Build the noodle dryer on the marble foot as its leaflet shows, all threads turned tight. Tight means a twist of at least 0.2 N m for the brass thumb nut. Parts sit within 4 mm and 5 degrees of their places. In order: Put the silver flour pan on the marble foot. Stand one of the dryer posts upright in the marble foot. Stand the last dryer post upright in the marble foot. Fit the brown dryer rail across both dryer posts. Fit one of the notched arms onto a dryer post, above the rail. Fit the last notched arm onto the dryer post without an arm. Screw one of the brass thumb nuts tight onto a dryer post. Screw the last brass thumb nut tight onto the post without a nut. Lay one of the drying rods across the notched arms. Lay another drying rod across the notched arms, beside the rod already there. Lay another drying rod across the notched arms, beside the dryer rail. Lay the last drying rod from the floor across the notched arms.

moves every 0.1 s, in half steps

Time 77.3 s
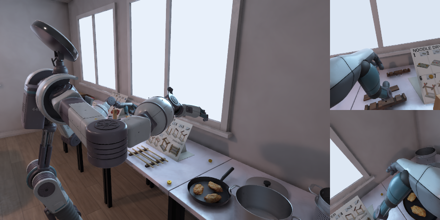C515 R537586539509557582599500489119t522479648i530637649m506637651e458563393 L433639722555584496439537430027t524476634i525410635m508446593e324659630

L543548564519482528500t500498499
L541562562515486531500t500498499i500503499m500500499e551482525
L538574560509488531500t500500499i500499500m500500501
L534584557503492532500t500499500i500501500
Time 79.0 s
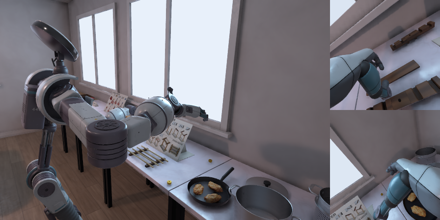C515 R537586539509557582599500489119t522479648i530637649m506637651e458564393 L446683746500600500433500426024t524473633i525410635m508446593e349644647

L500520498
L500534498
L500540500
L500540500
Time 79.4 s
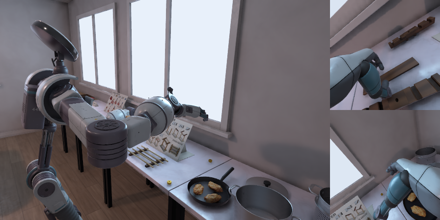C515 R537586539509557582599500489119t522479648i530637649m506637651e458564393 L446688746500600500433500426024t524473633i525410635m508446593e349644646

L498538498
L498526500t500501500
L500506504
hold
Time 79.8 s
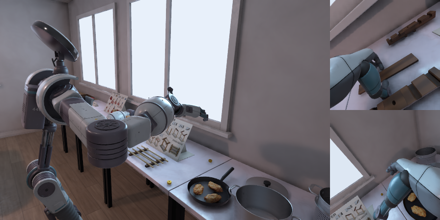C515 R537586539509557582599500489119t522479648i530637649m506637651e458564393 L446694746499600500433500426025t524473633i525410635m508446593e349645645

hold
L500502500
hold
L500502500
Li499500500
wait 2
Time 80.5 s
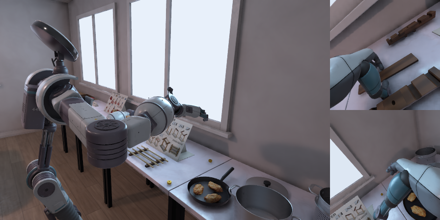C515 R537586539509557582599500489119t522479648i530637649m506637651e458564393 L446694746500600500433500426025t524473633i525411635m508446593e349645645

Lt500497500i500503500
Lt500493500i501507500
Lt500490500i501510500
Lt500490500i501511500
Lt500501500i500499500
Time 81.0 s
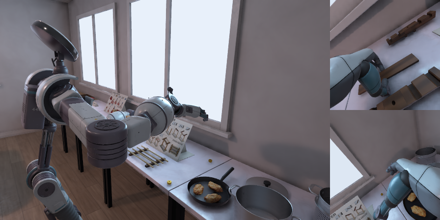C515 R537586539509557582599500489119t522479648i530637649m506637651e458564393 L446694746500600500433500426015t524467634i525417636m508446593e349645645

Lt501499498i501504498m500500498
Lt501493496i502510495m500501496
Lt501488495i502514494
Lm501500496
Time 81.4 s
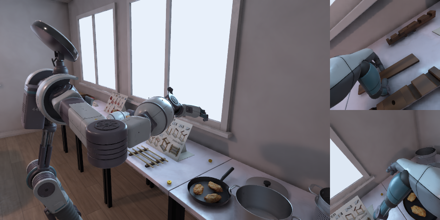C515 R537586539509557582599500489119t522479648i530637649m506637651e458564393 L446694746500600500433500426015t524467633i526418635m508446590e349645645

L500496500t501486495i502515494m501500496
L500490500m500500496
L500484500i503515494m500500496
L500472500m500500496
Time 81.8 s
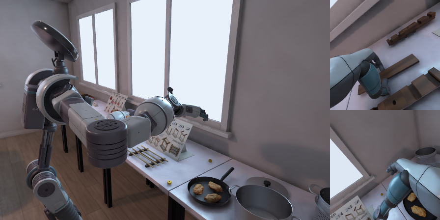C515 R537586539509557582599500489119t522479648i530637649m506637651e458564393 L446692746500600500433500426015t524467633i526418635m509446585e349645645

L498458502502500500500
L494438503508498499500m500500496
L488420505514496499500
L481404506518496498500
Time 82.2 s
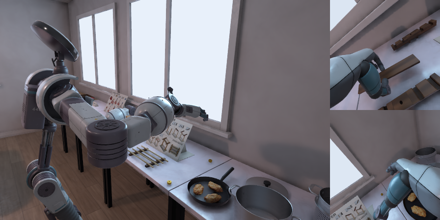C515 R537586539509557582599500489119t522479648i530637649m506637651e458564393 L445681747500600505434504425014t524467633i527418635m509446580e346645646

L473394509524494496500m500498498
L466392505529494493500
L460394504531496493500
L454392499533498491500
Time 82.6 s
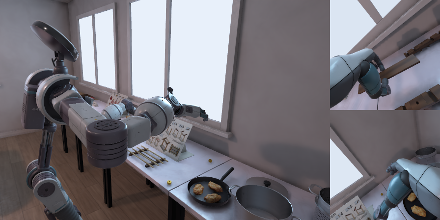C515 R537586539509557582599500489119t522479648i530637649m506637651e458564393 L438658749504597525437522425015t524467633i527418635m509444579e338648645

L445396494533500489500
L440402486533502487500
L438404480533504485500
L433408473532506483500
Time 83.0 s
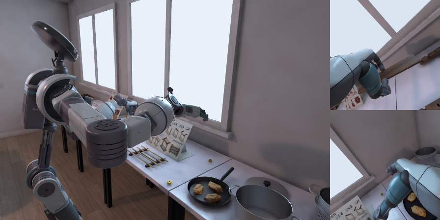C515 R537586539509557582599500489119t522479648i530637649m506637651e458564393 L427637748513588547440544434015t524467633i527418635m509444579e323652641

L432416461532508483500e413526459
L429426451532510481500
L430436441530512479500
L431450433530514475500
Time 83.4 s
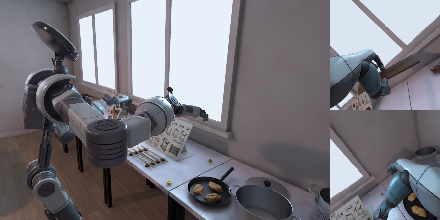C515 R537586539509557582599500489119t522479648i530637649m506637651e458564393 L413620739528572563443565450015t524467633i527418635m509444579e305657632

L436462424527516473500
L441478418523518473500
L447490411517518472500
L456506408509520473500
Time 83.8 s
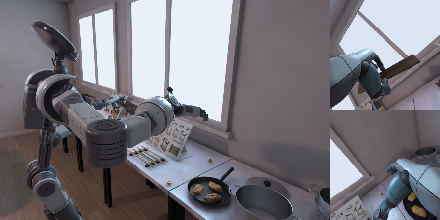C515 R537586539509557582599500489119t522479648i530637649m506637651e458564393 L402613722547554569452582468015t524467633i527418635m509444579e284660615

L468520409501520474500
L482528425494518477500
L496532446488516481500
L507532473489512487500
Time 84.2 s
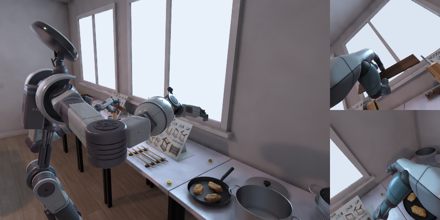C515 R537586539509557582599500489119t522479648i530637649m506637651e458564393 L398617706564547561462588472015t524467633i527418635m509444579e270660602

L516528494493508495500
L517520504496504498500t502486495
L513510507
L507506505
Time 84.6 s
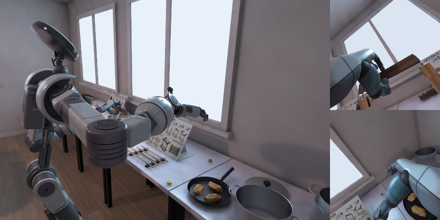C515 R537586539509557582599500489119t522479648i530637649m506637651e458563393 L401621706567547557464588470015t525467633i527418635m509444579e270659602

hold
L500500500
L500502500
hold
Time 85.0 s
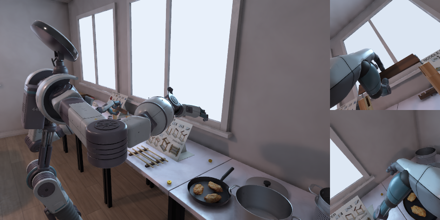C515 R537586539509557582599500489119t522479648i530637649m506637651e458563393 L401622706567547557464588470015t525467633i527418635m509444579e270659603

hold
hold
L500500504
L503502508
L507506511
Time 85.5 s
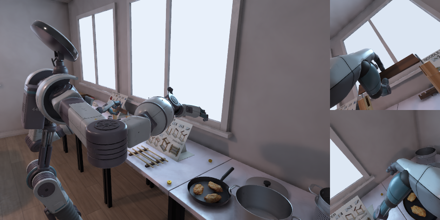C515 R537586539509557582599500489119t522479648i530637649m506637651e458563393 L402622707567547557464588470015t525467633i527418635m509444579e270659603

L509508511
L507508509502498500500
L507508507
L504508502502500500500
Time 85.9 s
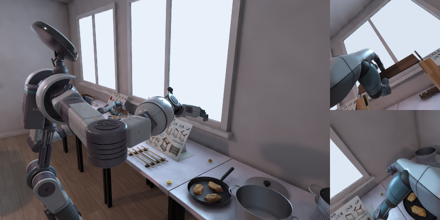C515 R537586539509557582599500489119t522479648i530637649m506637651e458563393 L403624709567547558464588470015t525467633i527418635m509444579e273660604

L502508500
L500508500502502502500
L502506500
L504502500500502500500
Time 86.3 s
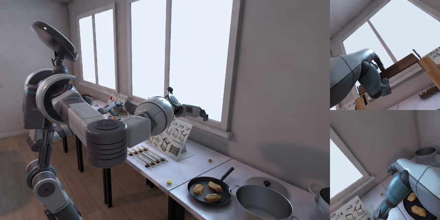C515 R537586539509557582599500489119t522479648i530637649m506637651e458563393 L404625709567546558463589472016t525467633i527418635m509444579e271659605

L506502497498502500500
L506502499498504500500
L504502500498502498500
L500504502498502496500
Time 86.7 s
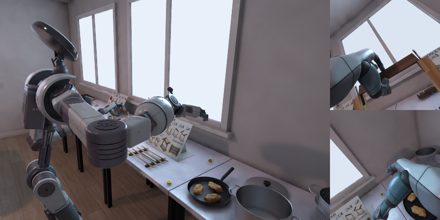C515 R537586539509557582599500489119t522479648i530637649m506637651e458563393 L405626708568547556464588471016t525467633i527418635m509444579e271659606

L500504500499500494500
L500504500507500487500
L500506500512500483500
L498508500516500480500
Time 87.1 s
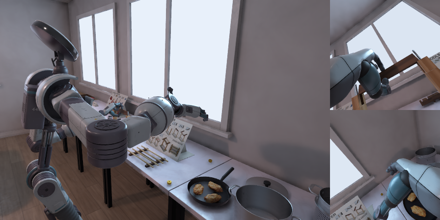C515 R537586539509557582599500489119t522479648i530637649m506637651e458563393 L405626709572537558472593476015t525467633i527418635m509444579e272660604

L498508500518500478500
L498508500518500478500
L498508500518500478500
L498510500518500478500
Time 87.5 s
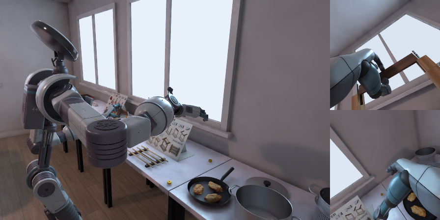C515 R537586539509557582599500489119t522479648i530637649m506637651e458563393 L404626708576521561484598486015t525467633i527418635m509444579e274662600

L498512500516500480500
L498516500514500482500
L498516498513500487500
L500518498509500491500
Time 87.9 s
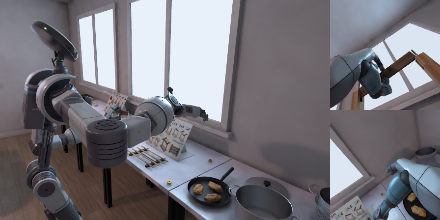C515 R537586539509557582599500489119t522479648i530637649m506637651e458564393 L404628708578504563498600497015t527467634i526418635m509444579e278664599

L500520498506500495500
L500524500504500498500
L500526500504500498500
L500528502
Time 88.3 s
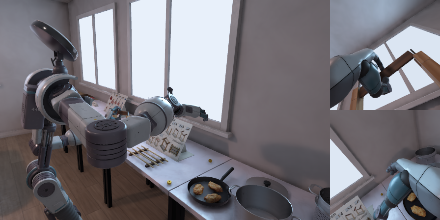C515 R537586539509557582599500489119t522479648i530637649m506637651e458563393 L403630708578499563502600499014t527463633i526414636m509444579e279664598

L500528502
L502526502500500502500i503521492
Lt499492496
hold
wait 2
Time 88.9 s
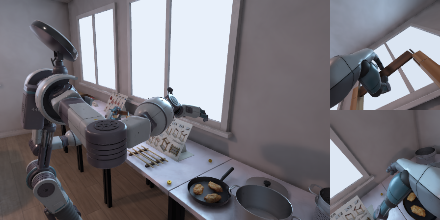C515 R537586539509557582599500489119t522479648i530637649m506637651e458563393 L403631707578499563502600500012t526460632i524410637m509444579e279664598

L502518504
L502514504
L502508504
L502504504
L502502504
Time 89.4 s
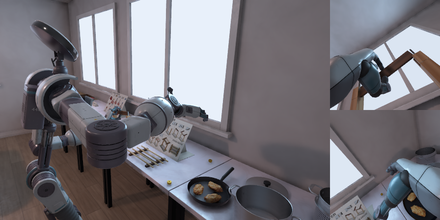C515 R537586539509557582599500489119t522479648i530637649m506637651e458564393 L403630707578500563501600499013t526462632i525412637m509444579e279664598

L504502504
L504504504502498500500
hold
L502506504500496502500
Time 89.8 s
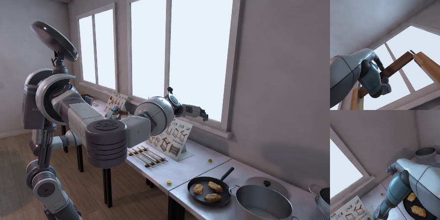C515 R537586539509557582599500489119t522479648i530637649m506637651e458564393 L403630708577499563502600499014t526464632i525414637m509444579e280665598

Lt499488495i503519492
L504508504
L502508504502498500500
hold
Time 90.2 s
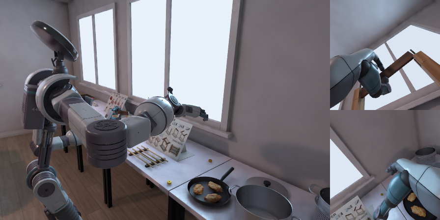C515 R537586539509557582599500489119t522479648i530637649m506637651e458564393 L404630708576499564502600499014t526464633i525415637m509444579e281665597

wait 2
L502506502
hold
L504504504
hold
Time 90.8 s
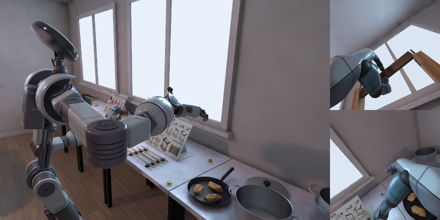C515 R537586539509557582599500489119t522479648i530637649m506637651e458564393 L404630708576499565502600499014t526464633i525415637m509444579e282666597

L504504504
L502502504t501487494i503516493
L502500504
L504500504500498502500
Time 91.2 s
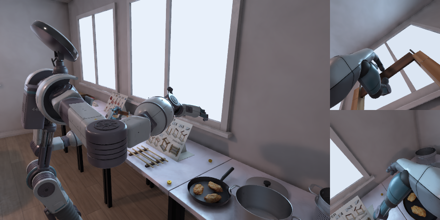C515 R537586539509557582599499489119t522479648i530637649m506637651e458564393 L404630709576499565502600500014t526465633i526417636m509444579e282666597

L505500506
hold
L507502505
hold
hold
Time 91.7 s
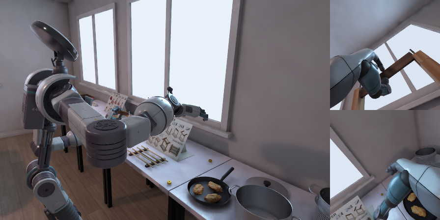C515 R537586539509557582599499489119t522479648i530637649m506637651e458564393 L404630709576499565501600500015t526466633i526417636m509444579e282666597

Lt500485493i502514494
hold
hold
hold
L502502504
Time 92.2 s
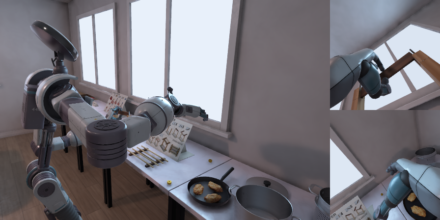C515 R537586539509557582599500489119t522479648i530637649m506637651e458563393 L405630709576499565501600500015t526466632i525417636m509444579e283666597

L500504502
L496506498500502500500
L494506497
L491506495500502500500
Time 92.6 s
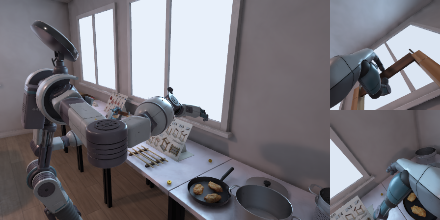C515 R537586539509557582599500489119t522479648i530637649m506637651e458563393 L404631708576499565501600500015t525466633i525417636m509444579e281665597

L493510495500502500500
L496512496
L498514498t503485493i502514495
L498512498
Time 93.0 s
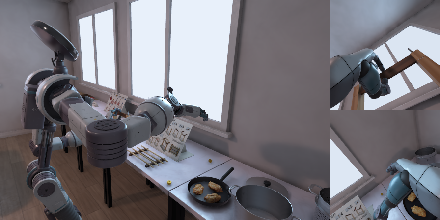C515 R537586539509557582599500489119t522479648i530637649m506637651e458563393 L403633708577499564501600500014t524465633i525417636m509444579e280665597

L500508500
L500504500
L500504500
hold
L500504502
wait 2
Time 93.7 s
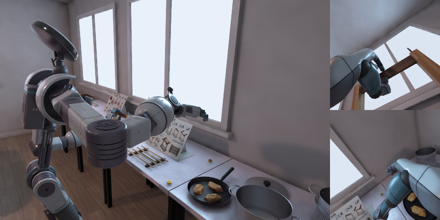C515 R537586539509557582599500489119t522479648i530637649m506637651e458563393 L403634708577499564501600501014t525465632i525416637m509444579e280665597

hold
L500504500t501493497i501508497
Lt500501500i500501500
L498504498i500499500
hold
L498502500t500502500i500499499
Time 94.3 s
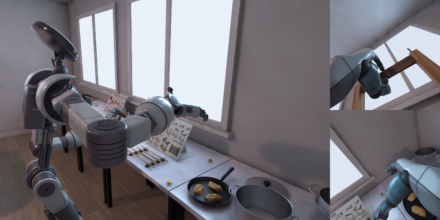C515 R537586539509557582599500489119t522479648i530637649m506637651e458564393 L403634707577499564501600500016t525465632i525414637m509444579e279665596

L496500498t500502500i500499499
L487500489t500506501i499495500m500500501
L476500480t500509502i499492499m500501506
L463498472496502500500i500494499m500502509
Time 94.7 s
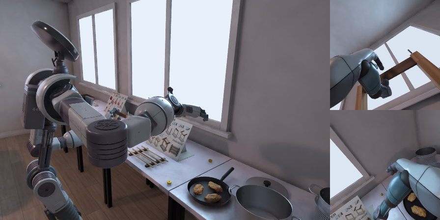C515 R537586539509557582599500489119t522479648i530637649m506637651e458564393 L399634705577500564501600500025t525472633i524409636m509445582e277664594

L453492469492502499500t500504500i500498498m500502509
L447486471484502500500m500500507
L448480479476502498500i500501500m500499505
L447470495470502497500m500499504
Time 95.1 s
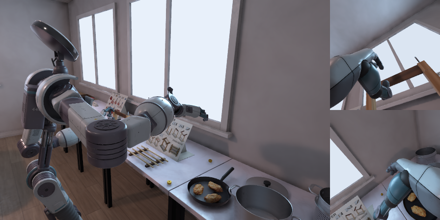C515 R537586539509557582599500489119t522479648i530637649m506637651e458564393 L389631700578508562501599486027t525474633i525408635m509446591e267662586

L447464511464502498500t500501500
L444458524462502498500
L439454530460500498500
L431450535460500498500
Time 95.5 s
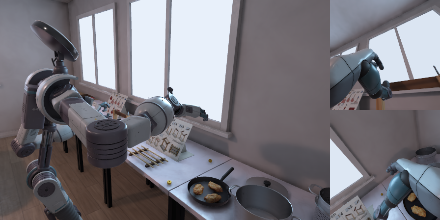C515 R537586539509557582599500489119t522479648i530637649m506637651e458564393 L377623704579523556502591459028t525475633i525408635m509445593e261659582

L428446540460500498500
L422446544460500498500
L418446547460500498500
L415446549462498498500
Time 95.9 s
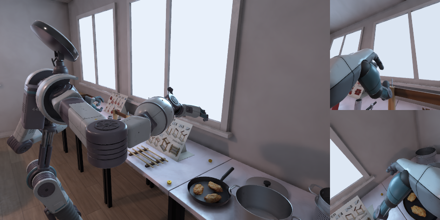C515 R537586539509557582599500489119t522479648i530637649m506637651e458564393 L361613713581537546502576435028t525475633i525408635m509445593e254654585

L414444547462498498500
L414446545460498498500
L416448543460498500500
L418452541460496500500
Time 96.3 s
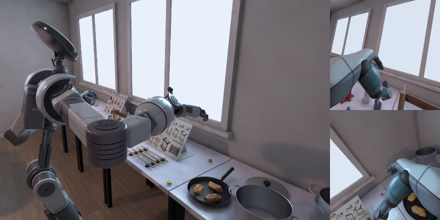C515 R537586539509557582599500489119t522479648i530637649m506637651e458564393 L344603721581548534503554416028t525475633i525408635m509445593e243644595

L423456536460496500500
L429458529460496498500
L436462525462498498500
L444470520462498498500
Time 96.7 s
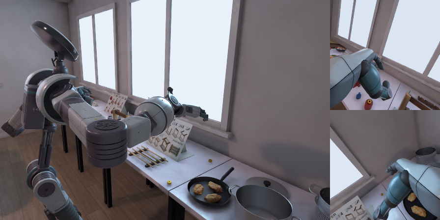C515 R537586539509557582599500489119t522479648i530637649m506637651e458564393 L329595727582554520505528404028t525475633i525408635m509445593e234632604

L453476513462498500500
L465482508464496500500
L474486505470496499500
L484492504478498500500
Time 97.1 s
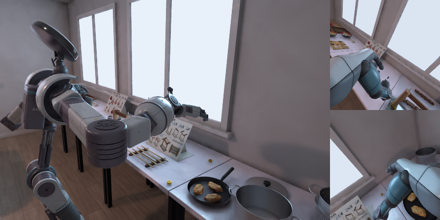C515 R537586539509557582599500489119t522479648i530637649m506637651e458564393 L323591728582557509507505400028t525475633i525408635m509445593e229623611

L490496503486500501500
hold
L498500500498500500500
hold
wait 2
